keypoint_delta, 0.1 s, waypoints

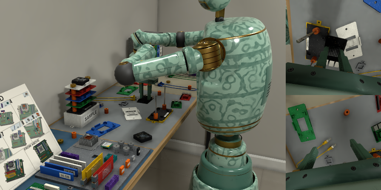R -2 563 1864, 7 99 14, 92 -1 -38, 87. L 16 595 1619, 0 100 -1, -92 0 39, 27. Base. Camera 698, 0 34 94, 100 -1 0

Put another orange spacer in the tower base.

R455527590484501482495504478 L499500499506500499496500505 B500500500
